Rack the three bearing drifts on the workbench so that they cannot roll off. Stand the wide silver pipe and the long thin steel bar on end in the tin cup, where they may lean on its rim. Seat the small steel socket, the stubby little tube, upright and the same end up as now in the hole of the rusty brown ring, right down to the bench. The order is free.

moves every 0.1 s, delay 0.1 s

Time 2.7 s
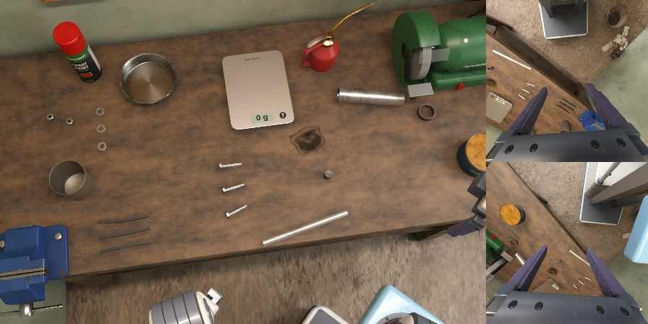C573 R602714300500600500440500420080e574614243 L485714252500600500440500420080e509619190

hold
R500502500 L500502500
R500507500e500508500 L500507500e500508500
R500516500e500516500 L500516500e500516500
R500524500e500524500 L500524500e500524500
R500530500e501526502 L500530500e499527501
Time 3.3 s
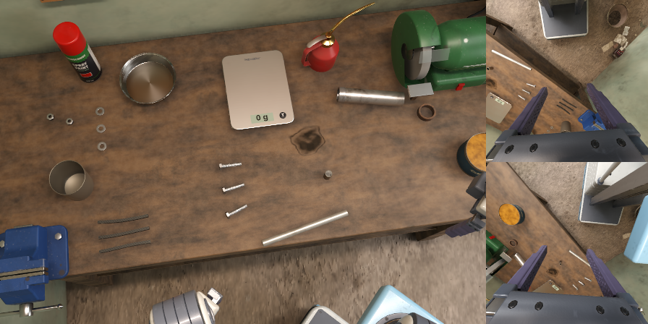C573 R603717300500600500440500420080e575617243 L485716252500600500440500420080e508621190

R500531500e501527502 L500531500e499527502
R500529500e501526501 L500529500e500527501
R500528500e500526501 L500528500e500526500
R500527500e500526500 L500527500e500526500
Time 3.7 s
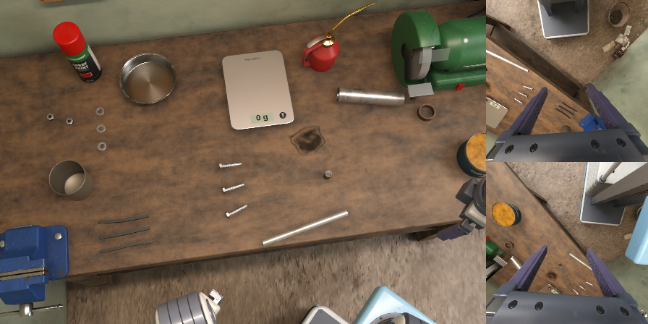C573 R603727300500600500440500420080e575626244 L485726252500600500440500420080e508630191

R500525500e500526500 L500526500e500526499
R500525500e499526499 L500525500e500526499
R500525500e500526499 L500525500e500526499
R500526500e500526499 L500525500e500526499
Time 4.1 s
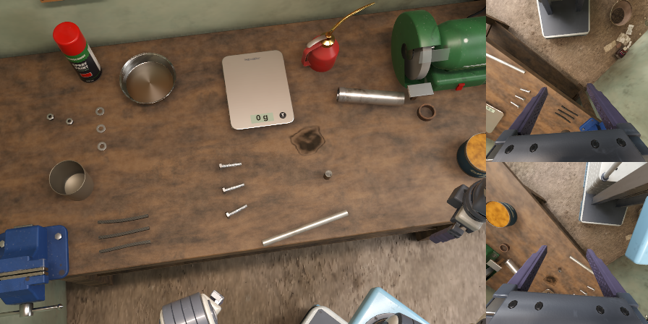C573 R603736300500600500440500420080e575634244 L485735252500600500440500420080e508639191

R500522500e499526498 L500522500e501526498
R500515499e498522496 L500515500e501521497
R500507500
hold
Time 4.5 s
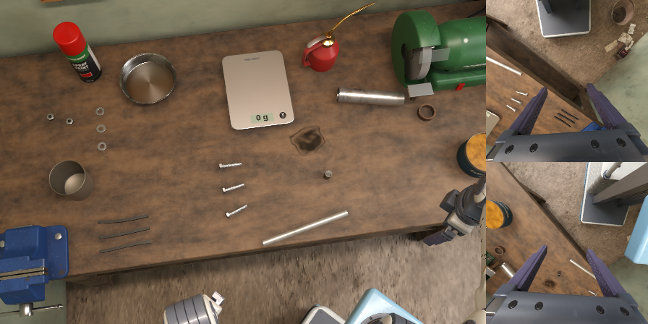C573 R602744300500600500440500420080e575643243 L485743252500600500440500420080e508648190

hold
hold
R492507507501499501469 L488501493
R483515515502497503500 L475501487
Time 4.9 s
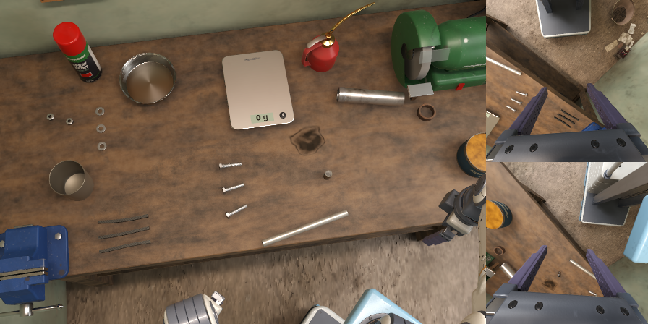C573 R603744300500600500440500420080e574644243 L485743252500600500440500420080e509649190

R471524525503495505500 L466500483
R464529531503494506500 L465500484
R460532535504494507500 L472500487
R459533536504494508500 L480501491
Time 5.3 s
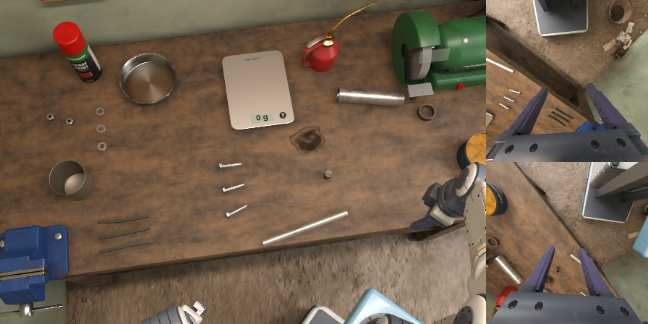C573 R595751307496600502444500417049e577645249 L475743248500600500440500420080e506649189

R459534537505493508500 L490500495
R459534537505493508500 L496500498
R458534538505493507500
R458533537505493507500
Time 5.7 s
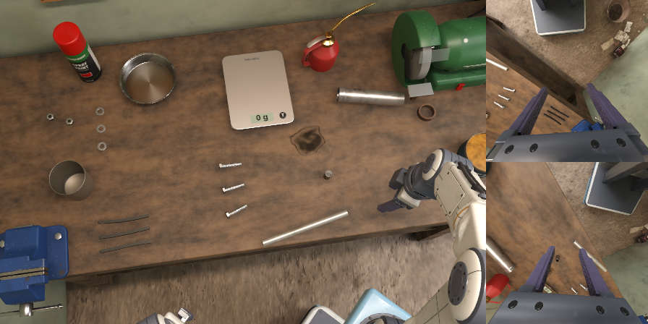C573 R580762319486599506451499413049e578648264 L470744245500600500440500420080e504649188

R458533538505493507500
R459532536505494508500
R463529533504494507500
R469525528504495506500
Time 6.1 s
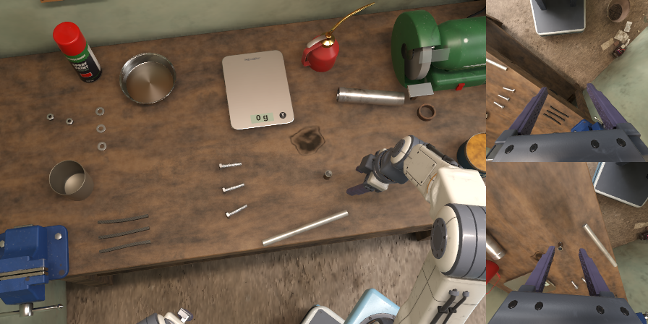C573 R566774332478597509458499409049e576655280 L470744245500600500440500420080e504649188

R478518521503496504500
R485512514502498503500
R492506508
hold
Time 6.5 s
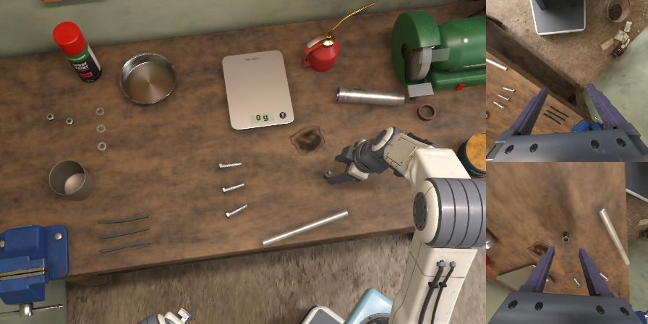C573 R557781340472595511463500407049e574661289 L470744245500600500440500420080e504649188

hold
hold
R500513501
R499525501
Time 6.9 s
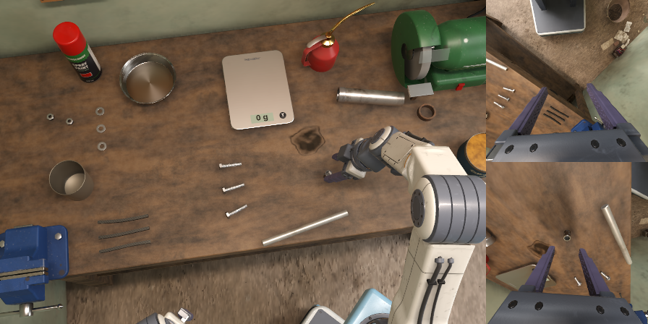C573 R556782340472595511463500407049e574661290 L470744245500600500440500420080e504649188

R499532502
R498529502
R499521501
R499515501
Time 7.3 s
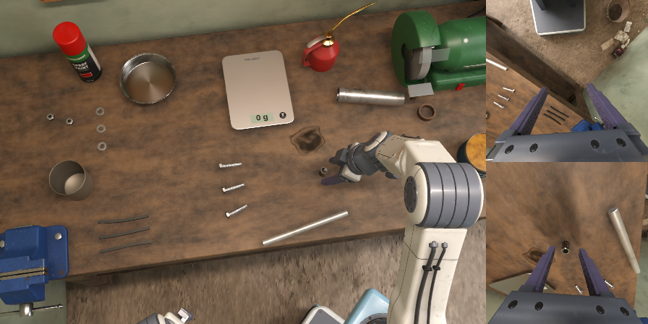C573 R556791341471595511463500407049e574667296 L470744245500600500440500420080e504649188

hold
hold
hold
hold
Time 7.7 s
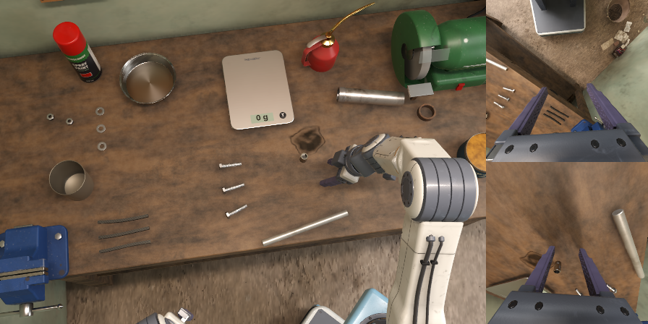C573 R556794341472595511463500407049e573669299 L470744245500600500440500420080e504649188

hold
R496499505
R491497511
R485496519
R481495523
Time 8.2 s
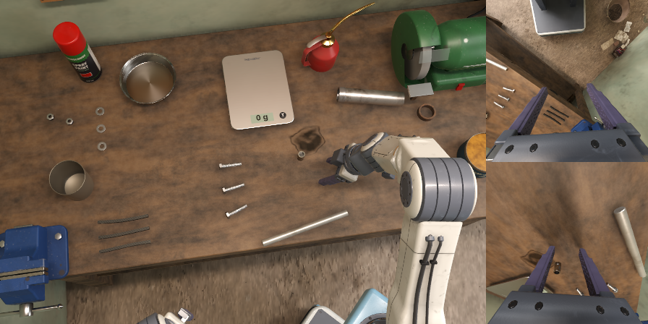C573 R554794343472595511463500407049e573669299 L470744245500600500440500420080e504649188

R478498521
R476501518
R477503513
R480503509
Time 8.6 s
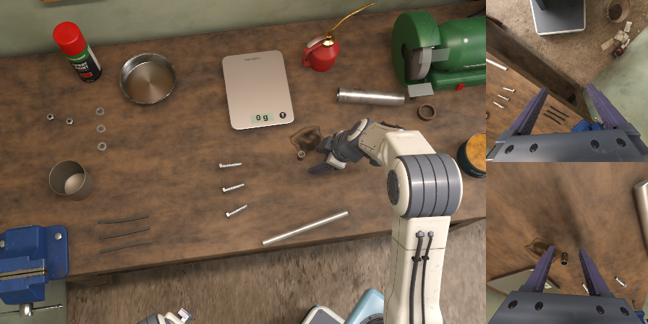C573 R547793350472595511463500407049e569672301 L470744245500600500440500420080e504649188

R486503506
R491501504
hold
R498500501
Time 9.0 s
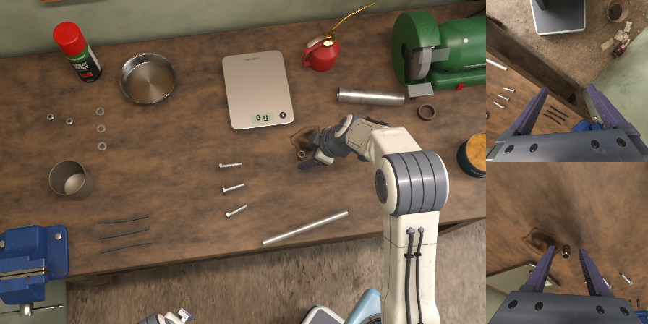C573 R542794352472595511463500407049e565674303 L470744245500600500440500420080e504649188

hold
hold
hold
R497500502
R494500503
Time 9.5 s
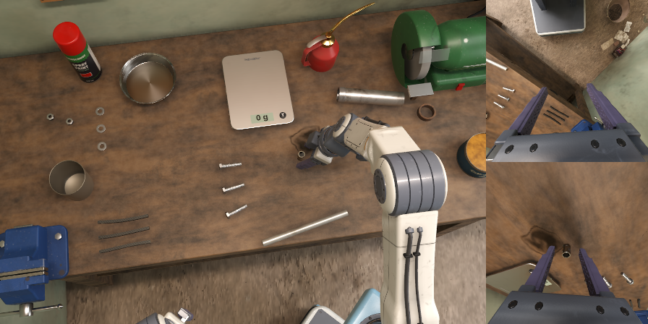C573 R541794353472595511463500407049e565674303 L470744245500600500440500420080e504649188

R493500503
hold
hold
hold
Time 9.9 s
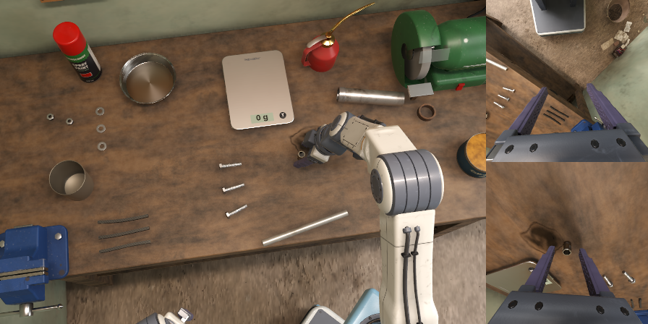C573 R539794353472595511463500407049e564674303 L470744245500600500440500420080e504649188

hold
R500500500500500500460
R500500500500500500460
R500500500500500500460
R500500500500500500481
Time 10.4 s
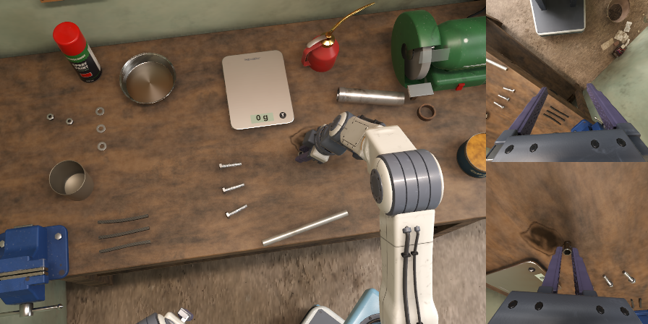C573 R539794353472595511463500407019e564675303 L470744245500600500440500420080e504649188

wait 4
R503491499
R508481498500502500500
R522469495500505500500
R536463492500509500500
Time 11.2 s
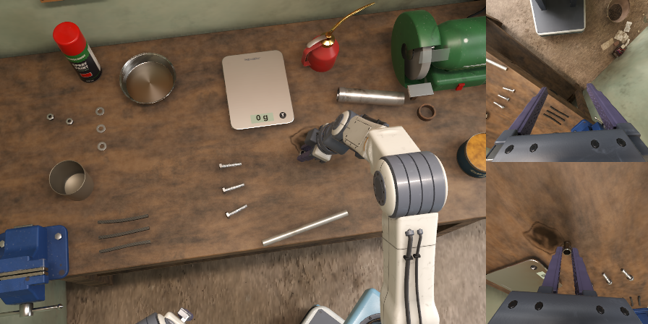C573 R541791353472595512462500408019e564673302 L470744245500600500440500420080e504649188

R549463493500513500500
R556467495500515500500
R560473499500516500500
R562477503500517500500
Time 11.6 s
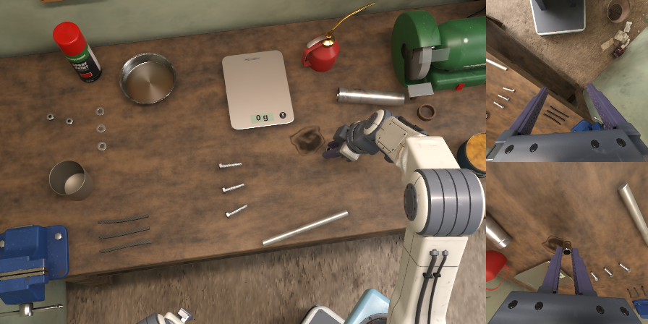C573 R557779351473595516449500414019e572664293 L470744245500600500440500420080e504649188

R564482508500518500500
R565487512500519500500
R565493517499520500500
R564497521500520499500
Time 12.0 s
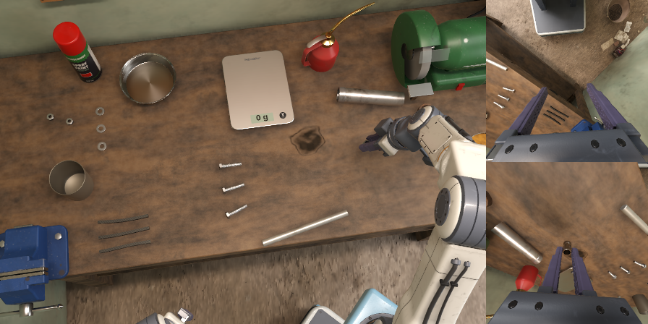C573 R579773354477595521432500427019e582661289 L470744245500600500440500420080e504649188

R562502525500520499500
R561506528500519499500
R558511532500519500500
R556515535500518500500
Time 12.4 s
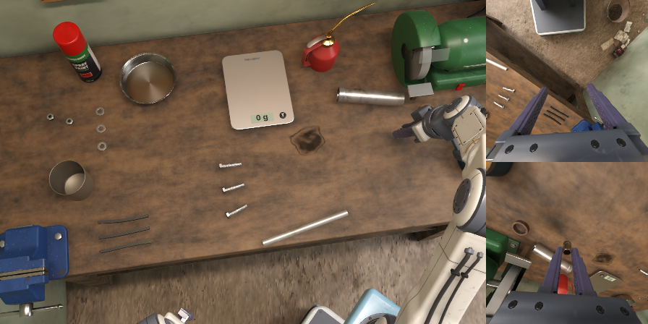C573 R600773363483595525417500445019e591666292 L470744245500600500440500420080e504649188

R552519538500518499500
R548522540501517499500
R539523538501515499500
R530522533501512500500
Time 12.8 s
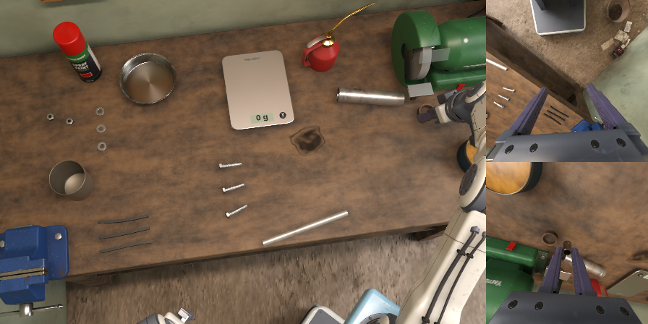C573 R617780376488595528407499463019e599677301 L470744245500600500440500420080e504649188

R520518525501508500500
R512513517501505500500
R506507509
hold
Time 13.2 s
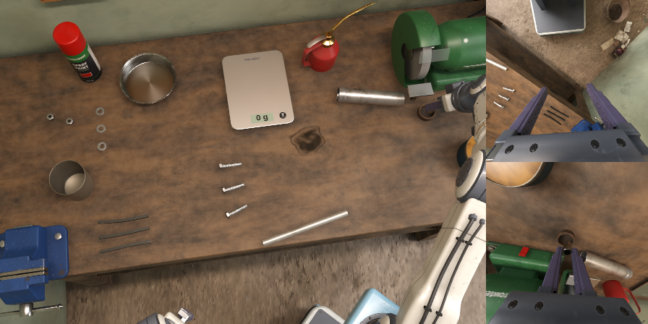C573 R624786384491595530404499472019e603689307 L470744245500600500440500420080e504649188

hold
hold
R501504501
R502509502
R502516503
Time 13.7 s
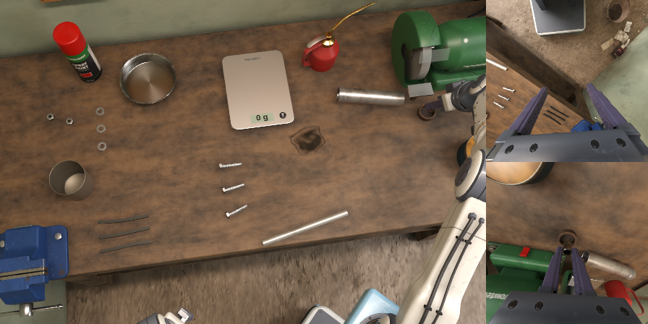C573 R625787385491595530404500472019e604690307 L470744245500600500440500420080e504649188

R501520502
R499518501
R499514501
R499509500
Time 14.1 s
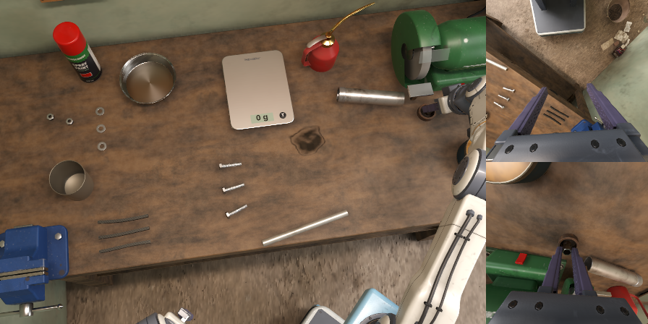C573 R625793386491595530404500473019e605695309 L470744245500600500440500420080e504649188

R500505500
hold
hold
R500503500499500500520
hold
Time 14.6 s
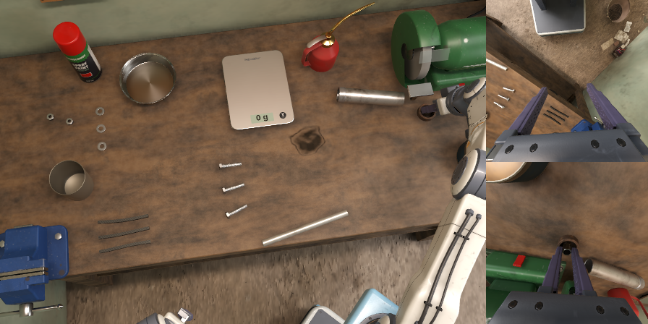C573 R625794386491595530404500472019e605696310 L470744245500600500440500420080e504649188

R499502500
hold
hold
R499501500500500500500
hold
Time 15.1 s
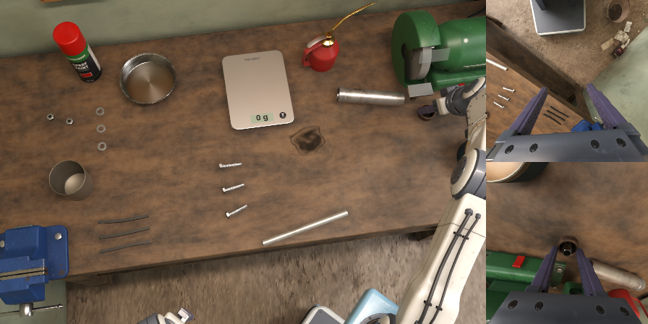C573 R625795386491595530404500473039e605696310 L470744245500600500440500420080e504649188

hold
R500490498
R500479494500501500500
R496465487501504500500
R490459480501509501500
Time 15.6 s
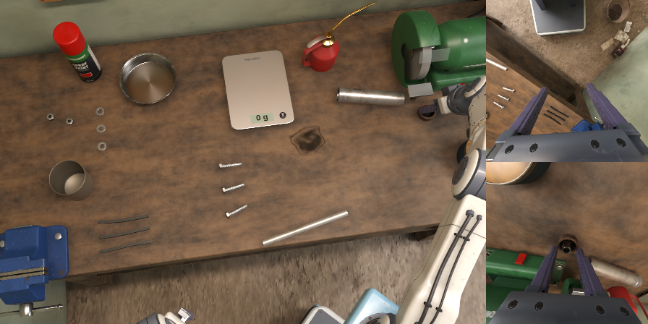C573 R625791385492595530404500473039e604694309 L470744245500600500440500420080e504649188

R483461476501514501500
R478466475501519501500
R475472476500521502500
R475476479501523502504
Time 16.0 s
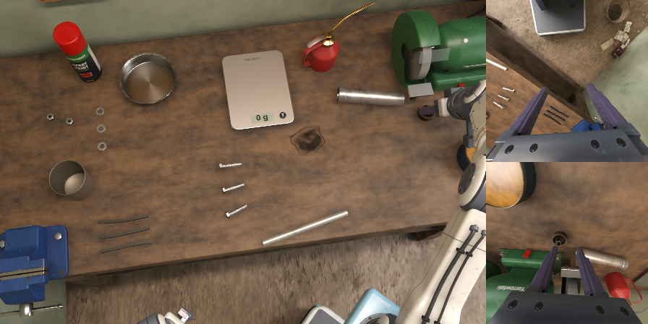C573 R619778377496594532401499490039e599678301 L470744245500600500440500420080e504649188

R476480483501523502500
R477483486501523501505
R478486489501523502500
R479488491501523502505
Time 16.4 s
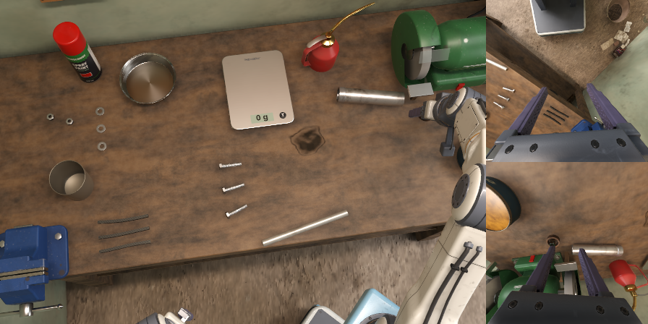C573 R611771371503594534401497517048e592668295 L470744245500600500440500420080e504649188

R480490493501522502500
R481492496501522501505
R481494498501522501500
R482495499501523502500
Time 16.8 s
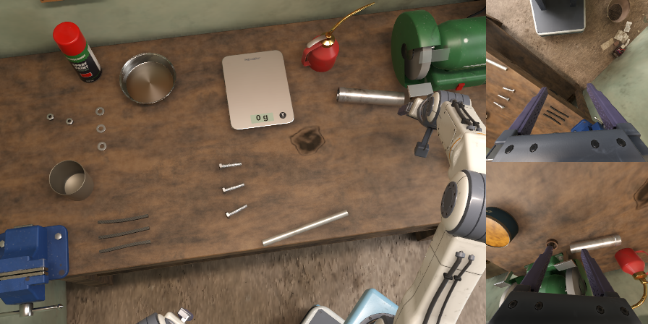C573 R604768369510594533409495542058e585663291 L470744245500600500440500420080e504649188

R482496501501523502500
R483497504501523502500
R483499507501523502500
R484502508501524502500
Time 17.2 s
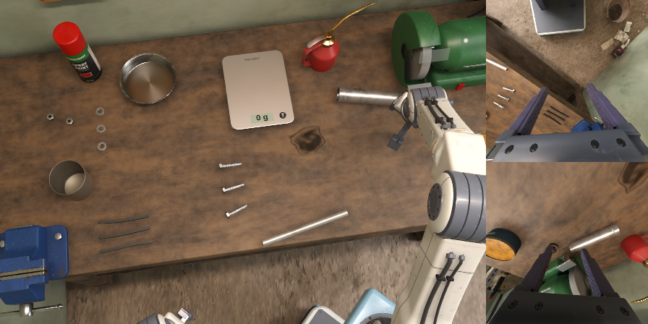C573 R598767370517594531424493564058e580663291 L470744245500600500440500420080e504649188

R485503509501524501500
R485504511502523501500
R486505514502523501500
R487507516502523502500
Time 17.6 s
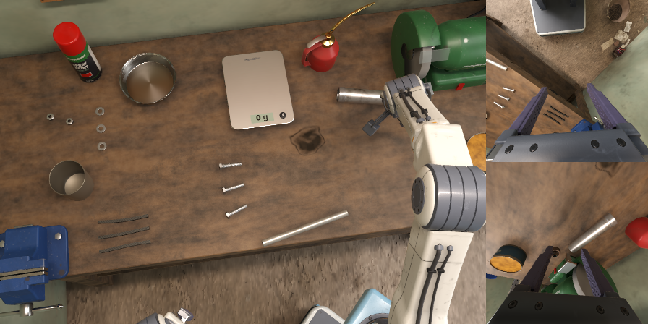C573 R593768373524594526444491583058e576666295 L470744245500600500440500420080e504649188

R487509519501523502500
R488511521501523502500
R488513524501523501500
R489515526502523501500
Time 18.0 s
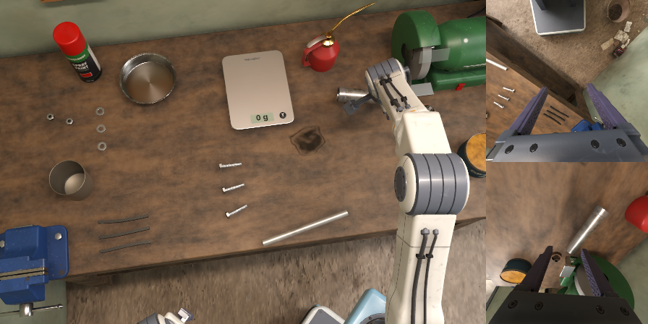C573 R588771379528594520469489594058e572672302 L470744245500600500440500420080e504649188

R490517530502522501500
R492518532502522502500
R494518530501519501500
R495517526501515501500
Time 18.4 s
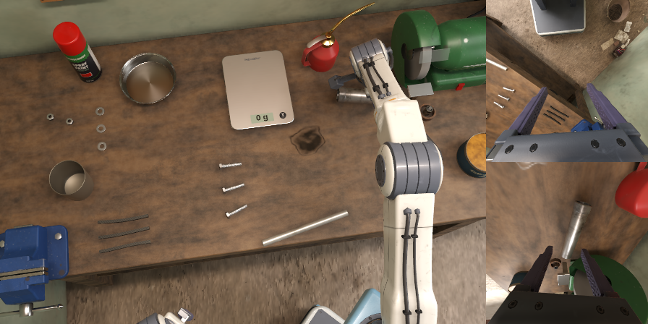C573 R585777389531594514495487599058e569686312 L470744245500600500440500420080e504649188

R497512519501509500500
R499508512501506501500
R500504506
R500502503
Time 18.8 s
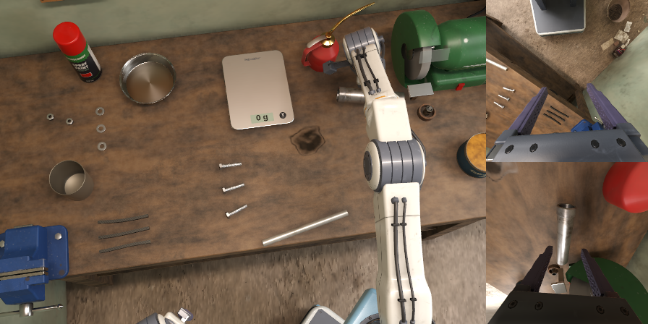C573 R584781395532594511507486599058e568700318 L470744245500600500440500420080e504649188

hold
hold
hold
R500516500
R500531500
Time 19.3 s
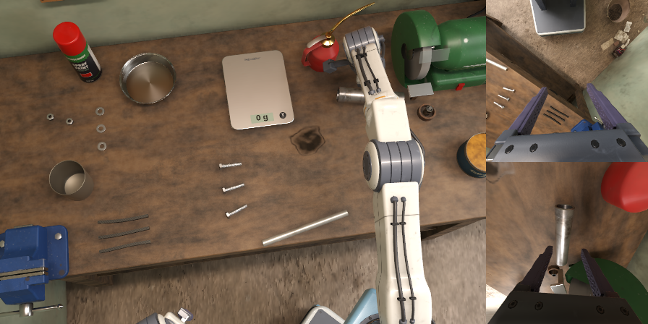C573 R584781396532594511508486599058e568702319 L470744245500600500440500420080e504649188

R500540500
R500536500
R500526500
R500519500
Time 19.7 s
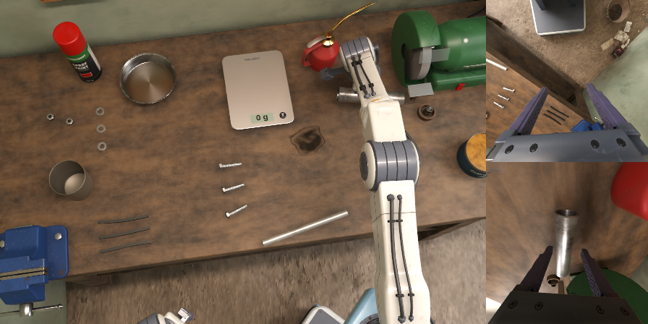C573 R584792396532594511508486599058e568708320 L470744245500600500440500420080e504649188

R500510500
hold
hold
hold
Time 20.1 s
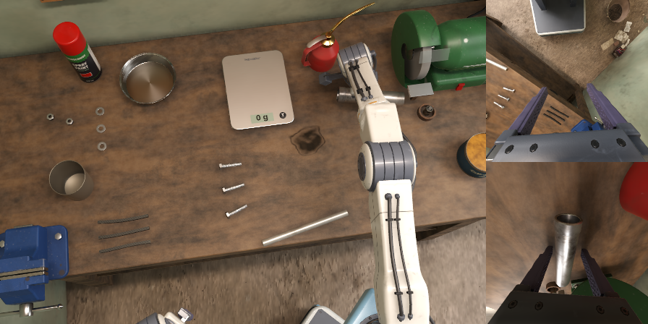C573 R584797396532594511508486599058e568710321 L470744245500600500440500420080e504649188

R500500500
hold
R500500500500500500460
R500500500500500500460
R500500500500500500460
R500499500500500500490
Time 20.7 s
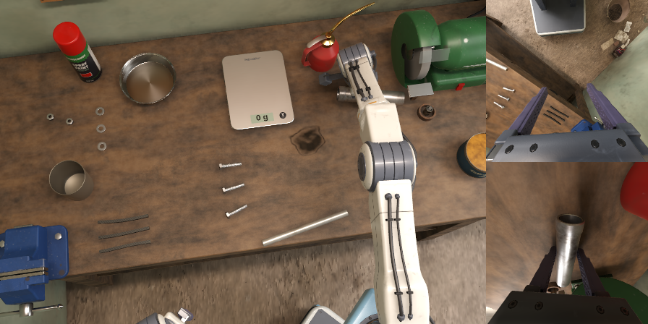C573 R584797396532594511508486599038e568711321 L470744245500600500440500420080e504649188

R500499500500500500490
R500499500500500500490
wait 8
R500496500
R499493498
R496490493
R491488487
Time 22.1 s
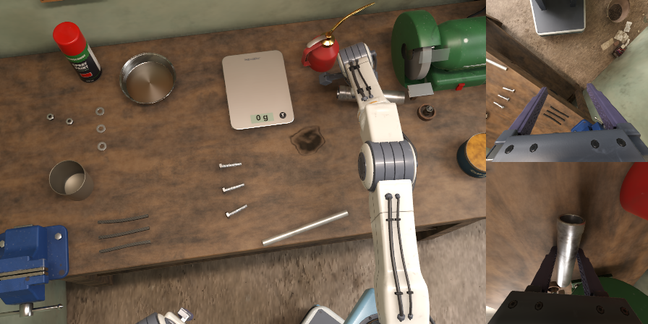C573 R584796396531594510508486599039e568710321 L470744245500600500440500420080e504649188

R483486480
R476480475500499501500
R463473475500498505500
R452467476500497510500
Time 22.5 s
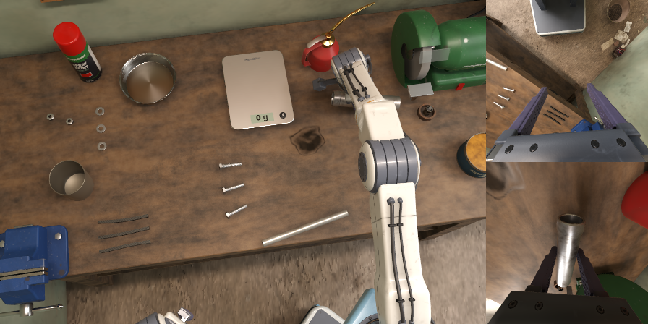C573 R578792389530595511507486599039e566700318 L470744245500600500440500420080e504649188

R442467480500496514500
R436469482500495517500
R432473484500495518500
R431475485501496519500
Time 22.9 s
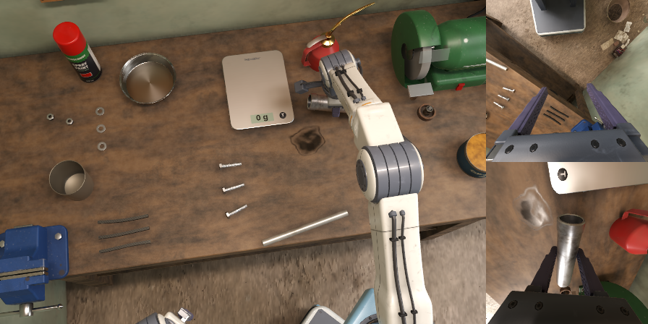C573 R559781382514598512505487599039e561686311 L470744245500600500440500420080e504649188

R429477485501496520500
R429478486502496520500
R428480486501496521500
R428480486501497521500
